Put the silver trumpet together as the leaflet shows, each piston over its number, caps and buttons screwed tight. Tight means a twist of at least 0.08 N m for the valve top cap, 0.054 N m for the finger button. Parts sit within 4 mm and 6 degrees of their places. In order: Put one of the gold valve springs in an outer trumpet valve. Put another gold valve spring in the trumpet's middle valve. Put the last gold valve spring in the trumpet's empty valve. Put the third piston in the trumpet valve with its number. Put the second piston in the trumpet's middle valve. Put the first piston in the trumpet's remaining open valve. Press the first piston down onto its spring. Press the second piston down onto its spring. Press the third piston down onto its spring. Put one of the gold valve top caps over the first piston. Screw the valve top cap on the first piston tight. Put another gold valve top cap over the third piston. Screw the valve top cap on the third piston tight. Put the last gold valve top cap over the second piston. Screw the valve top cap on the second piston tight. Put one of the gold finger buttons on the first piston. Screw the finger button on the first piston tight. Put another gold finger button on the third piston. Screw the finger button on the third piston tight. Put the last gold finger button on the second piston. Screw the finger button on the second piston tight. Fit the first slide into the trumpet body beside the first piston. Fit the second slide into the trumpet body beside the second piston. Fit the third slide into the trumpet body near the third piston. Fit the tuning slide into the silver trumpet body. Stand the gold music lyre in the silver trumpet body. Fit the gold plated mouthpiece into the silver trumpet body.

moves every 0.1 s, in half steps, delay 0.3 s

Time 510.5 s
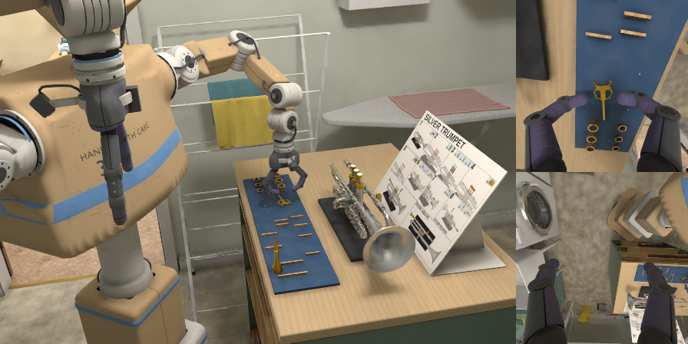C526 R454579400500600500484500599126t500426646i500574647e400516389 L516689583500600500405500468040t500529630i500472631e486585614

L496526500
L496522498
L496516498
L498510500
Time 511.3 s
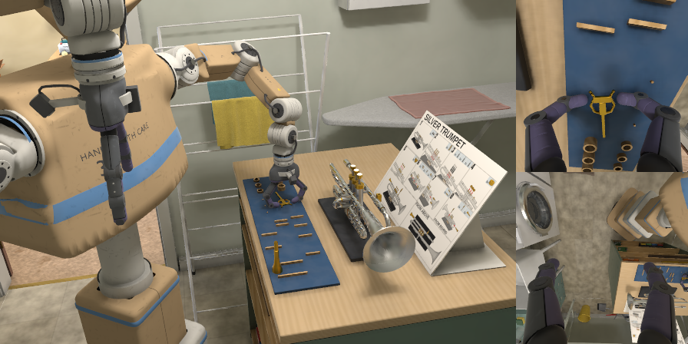C526 R454579400500600500484500599126t500426646i500574647e400516389 L515698583500600500405500468040t500529630i500473630e487591612

Li500504500
Lt500497500i500505500
Li500505500
Lt500498500
Lt500497500i500504500
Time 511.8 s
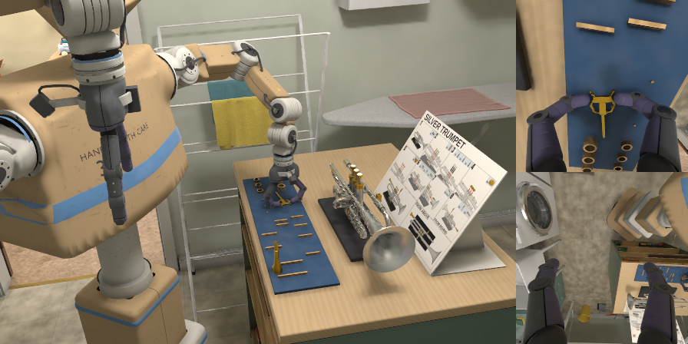C526 R454579400500600500484500599126t500426646i500574647e400516389 L515698583500600500405500468031t500524630i500476630e487591612

Li500504501
Lt500501500i500500501
Lt500500499i500503499
Lt500498499i500504498
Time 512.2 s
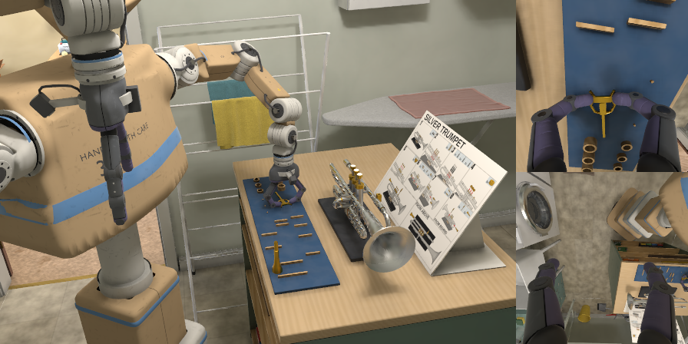C526 R455579400500600500484500599126t500426646i500574647e400516389 L515698583500600500405500468024t500522630i500481630e487591612

hold
Lt500496499i500505498
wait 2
L498490498
L498480498
L498466500498500500500
L500454500494498500500
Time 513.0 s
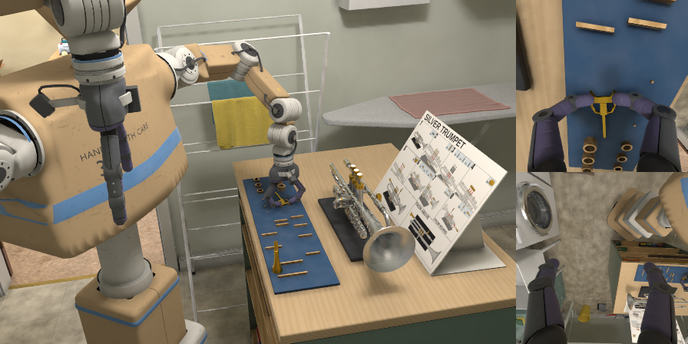C526 R455579400500600500484500599126t500426646i500574647e400516389 L515698583500600500405500468024t500522629i500481630e487591612

L508442494480490498500
L520428490466482495500
L534412483460482493500
L546402477456484493500e466436513
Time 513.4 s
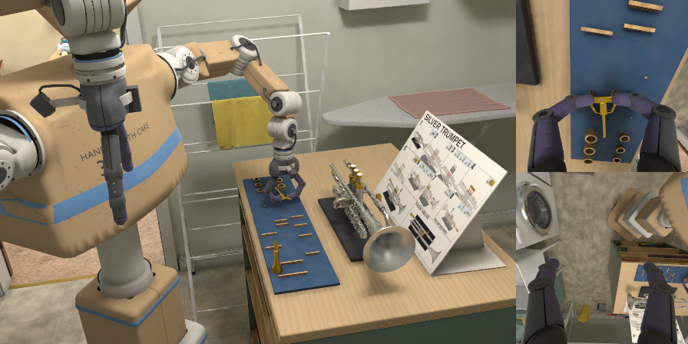C526 R455579400500600500484500599126t500426646i500574647e400516389 L516690583500600496406499466024t500522630i500481630e485583615

L552398473454486491500
L554398473454488491500
L556398471456490489500
L558400471458492489500
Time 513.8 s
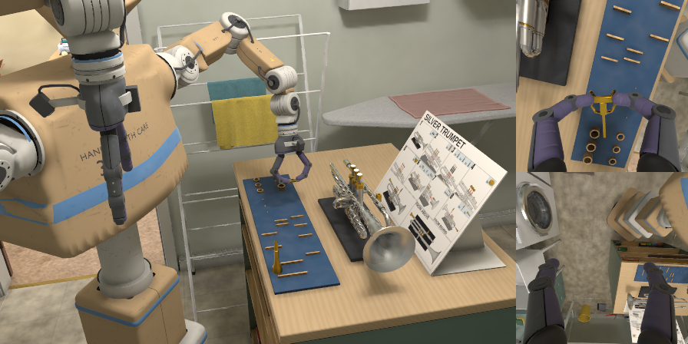C526 R454579400500600500484500599126t500426646i500574647e400516389 L526669577509593464411491455024t500522630i500481630e478568617

L558402471458496487500
L555404469460498487500
L557402467460500485500
L557404465462502485500
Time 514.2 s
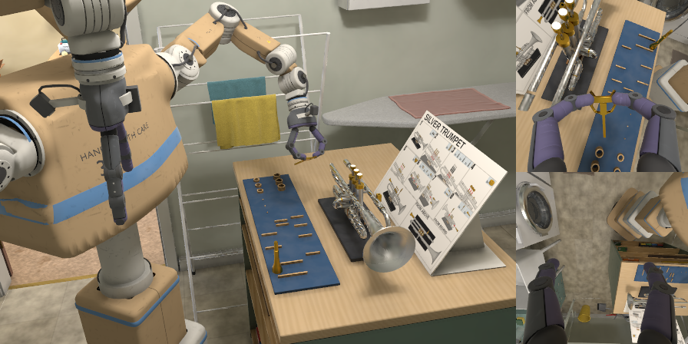C526 R455579400500600500484500599126t500426646i500574647e400516389 L537650572517579441413484454024t500522630i500481630e474565618

L557404465462504483500
L557404463462506481500
L557406461462508481500
L559408461464510479500
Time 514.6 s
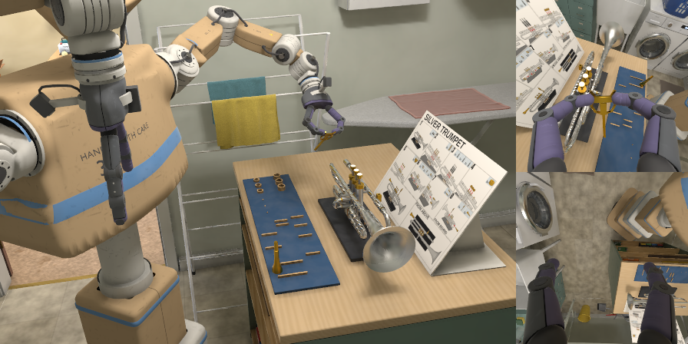C526 R455579400500600500484500599126t500426646i500574647e400516389 L550629564524556421411481459024t500522630i500481630e476569618

L559408457464512477500
L557416455466512475500
L547430457470512477500
L537442459474514478500
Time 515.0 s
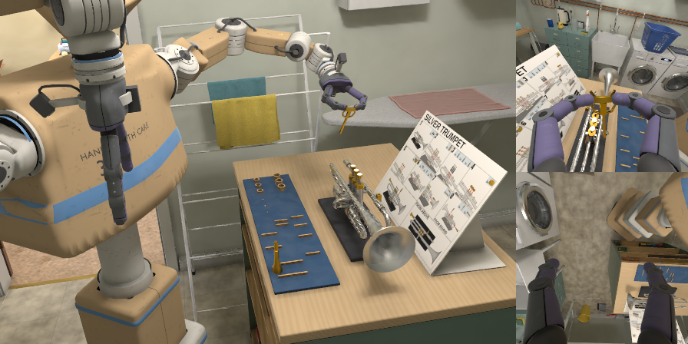C526 R455579400500600500484500599126t500426646i500574647e400516389 L563609556524529407406485471024t500522630i500481630e485578615

L523462466480512480500
L512478474488508484500
L500490486494504492500
hold
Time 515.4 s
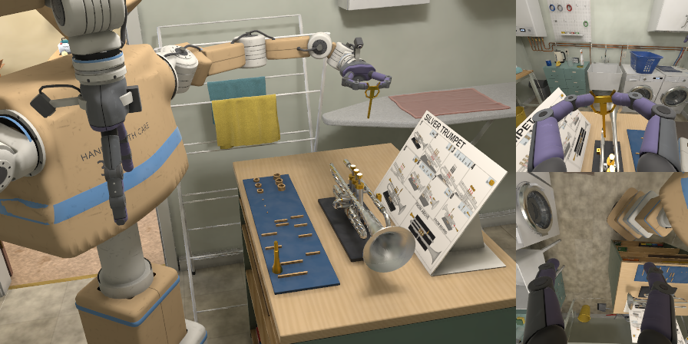C526 R455580400500600500484500599126t500426646i500574647e400516389 L573595547517505402402496483024t500522630i500481630e498585605

hold
L496498498
hold
hold
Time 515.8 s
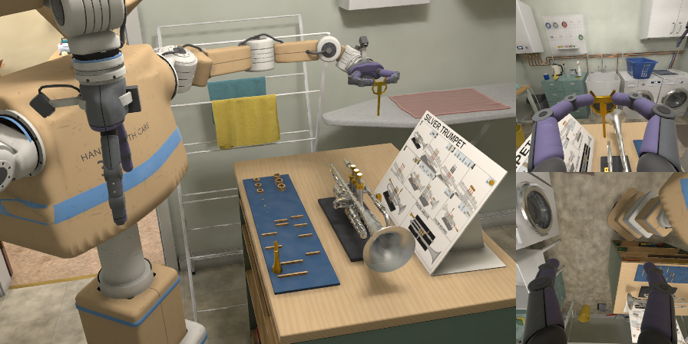C526 R454579400500600500484500599126t500426646i500574647e400516389 L574593544514500401401500486024t500522630i500481630e500585604

R496506498e504506504 L496504498e504508496
R496516500e504518504 L494514498e506520494
R496528500e504530504 L494526498e508530492
R496540498e504540500 L496538498e508540492
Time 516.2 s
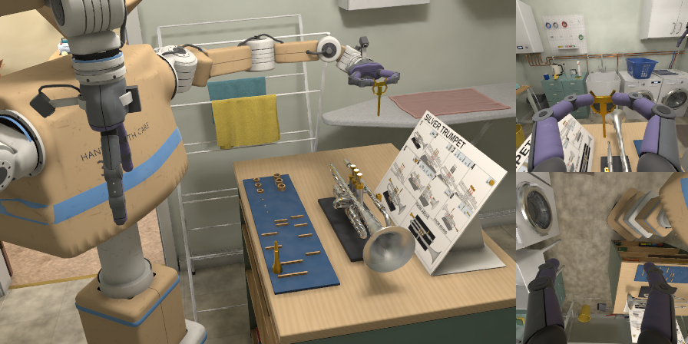C526 R455580400500600500484500599126t500426646i500574647e400516389 L574594544514500401401500486024t500522630i500481630e500586603

R496550498e506546494 L496546498e508546492
R496550498e506546494 L494548498e508546492
R496548498e506546496 L494548498e508546492
R496544500e506544500 L494542498e506544494
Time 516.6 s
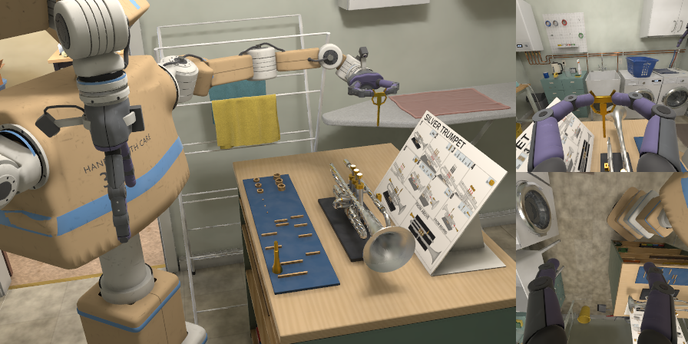C526 R455589400500600500484500599126t500426646i500574647e400524388 L574603544514500401401500486024t500522630i500481630e501594602

R496542500e506542502 L494538498e506542496
R496540500e504542502 L496538498e506542496
R496542498e506544500 L496542498e506544494
R498540498e506542500 L494540498e506544496
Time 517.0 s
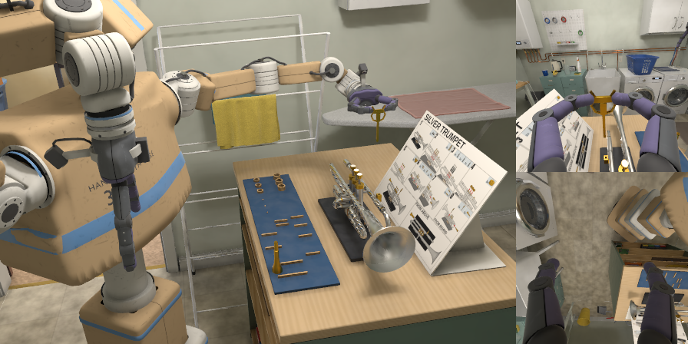C526 R455599400500600500484500599126t500426646i500574647e400534388 L574613544514500401401500486024t500522630i500481630e502603601

R498538498e506540502 L494536498e504542496
R496538500e504540502 L496536498e504542496
R496542500e504542502 L496538498e504544496
R496544498e504544500 L494540498e506544496
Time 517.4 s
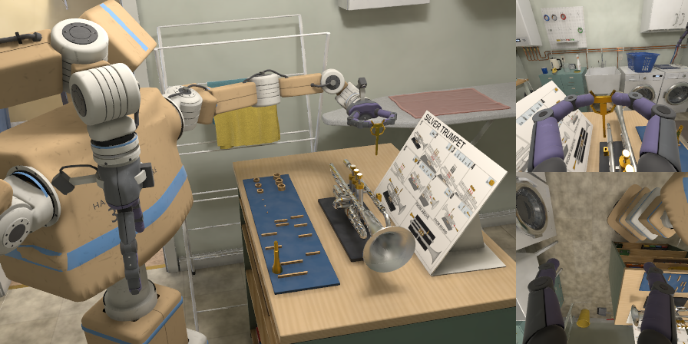C526 R455609400500600500484500599126t500426646i500574647e400544387 L574623545514500401401500486024t500522630i500481630e503613601

R496538498e504542502 L494536498e506542496
R496528500e504536510 L496526498e504538498
R496516500e504522510 L496514498e504524498
L494502498e504508496
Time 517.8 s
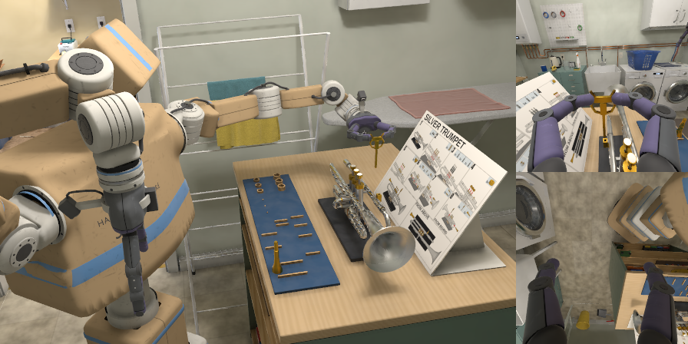C526 R455618400500600500484500599126t500426646i500574647e400553387 L574632544514500401401500486024t500522630i500481630e503622601

Le504500496
hold
hold
hold
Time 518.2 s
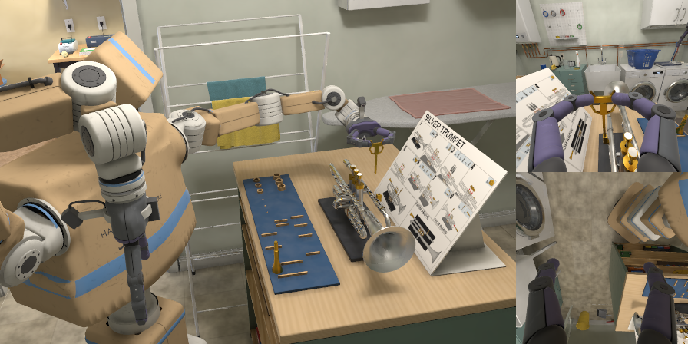C526 R454620400500600500484500599126t500426646i500574647e400556389 L574633545514500401401500486024t500522630i500481630e503625601

L496508492
L498520484
L499528470500498500500
L501530458
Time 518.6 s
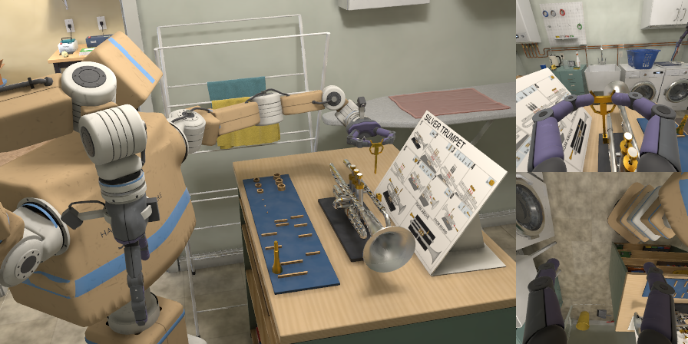C526 R455620400500600500484500599126t500426646i500574647e400556388 L574634544514500401401500486024t500522630i500481630e504625600

L499524464
L498514476
L496506488
hold
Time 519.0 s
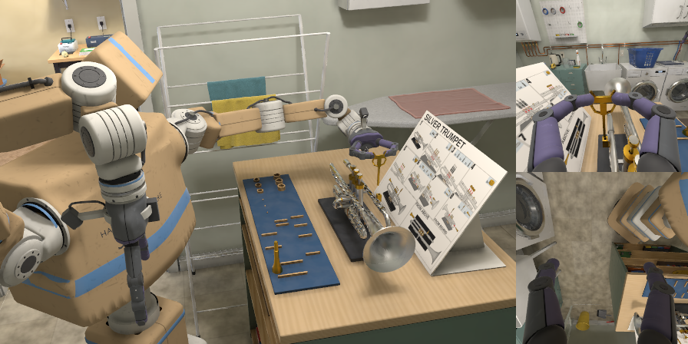C526 R455620400500600500484500599126t500426646i500574647e400556388 L575641537515500401401500485024t500522630i500481630e505631598

L494498496
hold
hold
L496496498
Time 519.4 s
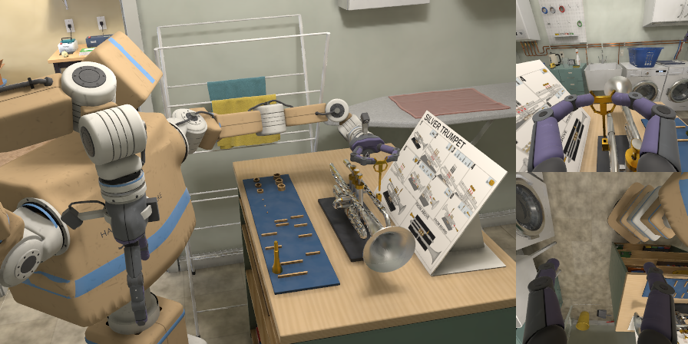C526 R454620400500600500484500599126t500426646i500574647e400556388 L575642536515500401401500485023t500522630i500481630e505632597

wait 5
L494496498
hold
L494498498
hold
L494496498
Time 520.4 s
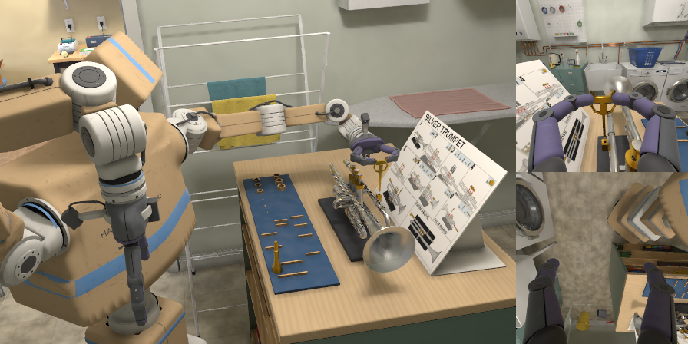C526 R455620400500600500484500599126t500426646i500574647e400556388 L575642536515500401401500485023t500522630i500481630e505632597

L494498498
L496502502
L496504502
L496506500
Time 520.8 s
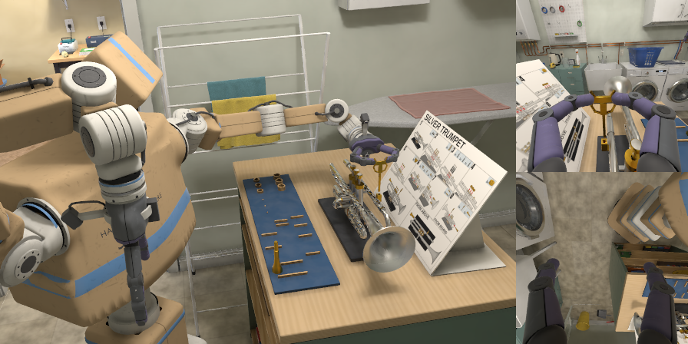C526 R455620400500600500484500599126t500426646i500574647e400556388 L575642536515500401401500485023t500522630i500481630e505633597

L496506498
L496506498
L494506498
L494506498
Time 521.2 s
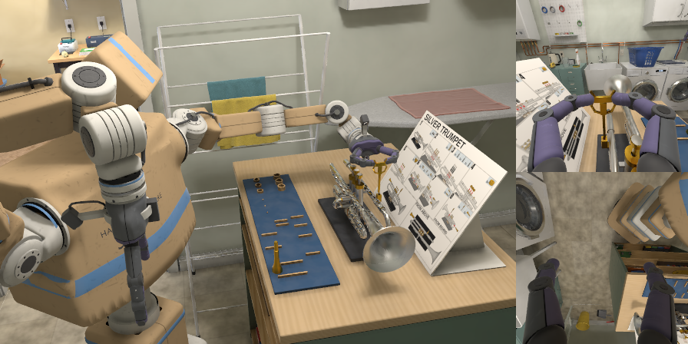C526 R455620400500600500484500599126t500426646i500574647e400556388 L575644536515500401401500485023t500522630i500481630e505633597

L494504498
hold
L496498498
hold
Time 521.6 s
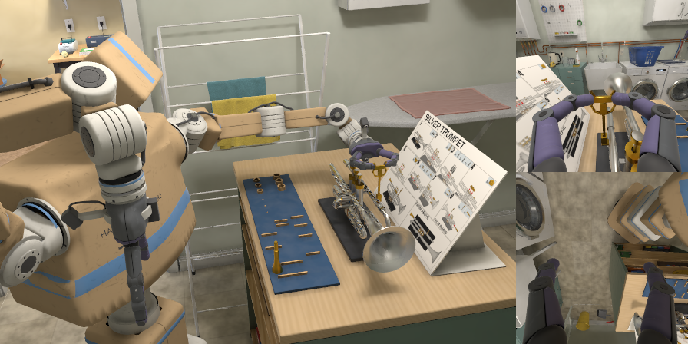C526 R455620400500600500484500599126t500426646i500574647e400556388 L575646536515500401401500485023t500521630i500481630e505634597

hold
hold
hold
L494504498
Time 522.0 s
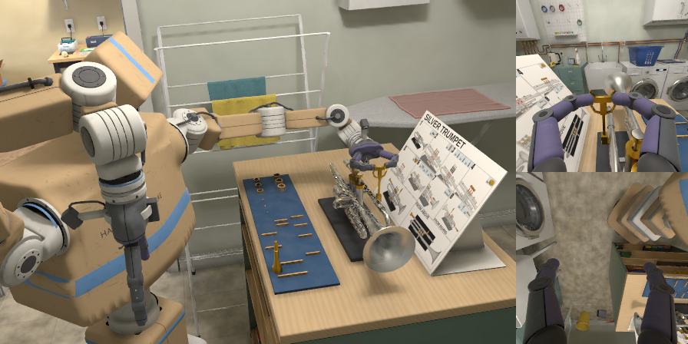C526 R455620400500600500484500599126t500426646i500574647e400556388 L575646536515500401401500485023t500521630i500481630e505634597

L494510498
L496510498
L496506498
hold
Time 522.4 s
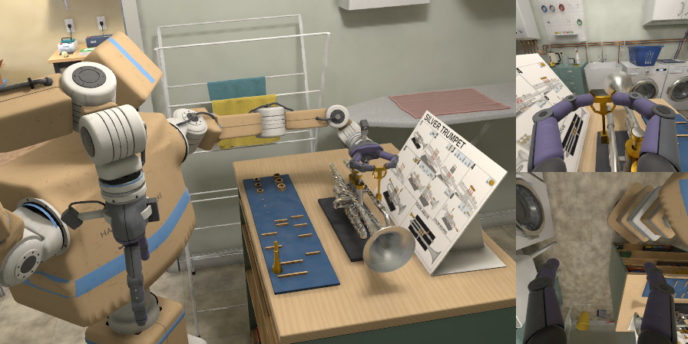C526 R455620400500600500484500599126t500426646i500574647e400556388 L575648536515500401401500485023t500521630i500481630e505634596

L496498498
hold
hold
hold
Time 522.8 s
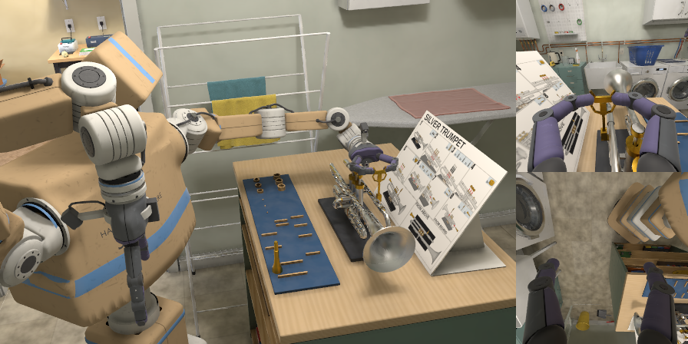C526 R454620400500600500484500599126t500426646i500574647e400556388 L575649536515500401401500485023t500521630i500481630e506634596

Lt500498499i500503499
Lt500499500i500501500
Lt500502500i500498500
Lt500505500i500496500
L494498498t500508501i500492500
Lt500505500
L496496498t500501500
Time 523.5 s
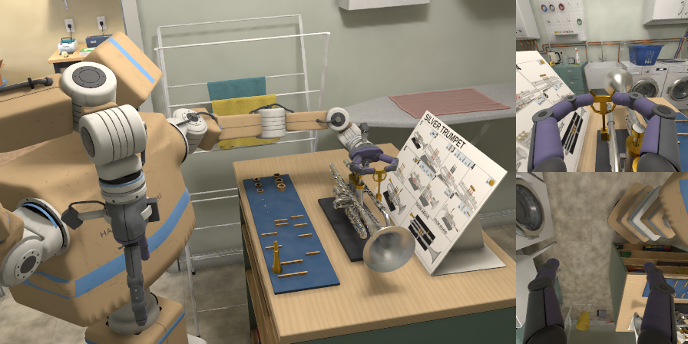C526 R455620400500600500484500599126t500426646i500574647e400556388 L575649536515500401401500485027t500524630i500480630e506634596

hold
hold
hold
L492494504
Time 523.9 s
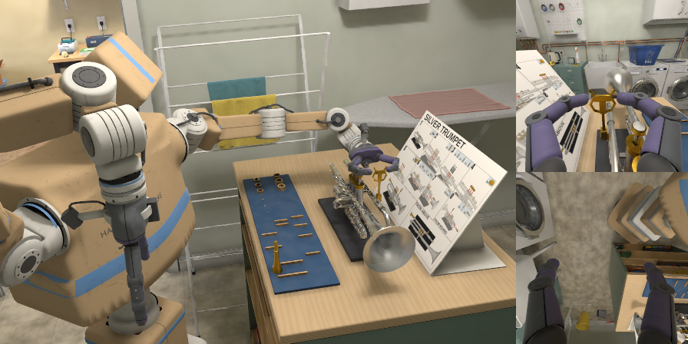C526 R455620400500600500484500599126t500426646i500574647e400556388 L575650536515500401401500485038t500528630i500473630e506634596

L488492512
L484484520t500495500i500505500
L482472524502502500500
L464462519506510500500t500498500i500501500
